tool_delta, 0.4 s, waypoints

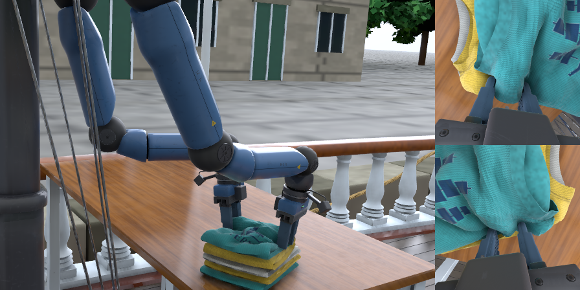R 208 513 1331, -11 99 6, 51 0 86, 31. L 69 511 1418, 13 99 -8, -51 -1 -86, 37. Base. Camera 612, 1 20 98, 100 -6 0

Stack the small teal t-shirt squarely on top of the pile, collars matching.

R500506503500500500512 L499493503500500500512 B500500500
